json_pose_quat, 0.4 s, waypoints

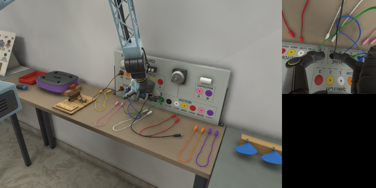R 726 -315 99, 52 -5 -85, 8 100 -1, 23, tips 0 -24 158, 30 125 157, 0 22 160, -30 125 157. Camera -171 -590 601, 84 29 -45, 34 -94 2
{"arm": {"position": [0.726, -0.315, 0.099], "rotation": [0.270, 0.035, 0.962, -0.016], "gripper": 0.023, "thumb": [0.000, -0.024, 0.158], "index": [0.030, 0.125, 0.157], "middle": [0.000, 0.022, 0.160], "ring": [-0.030, 0.125, 0.157]}}

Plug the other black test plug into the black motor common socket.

{"arm": {"position": [0.659, -0.385, 0.101], "rotation": [0.260, 0.185, 0.946, -0.061], "gripper": 0.022, "index": [0.030, 0.127, 0.155], "ring": [-0.030, 0.124, 0.157]}}
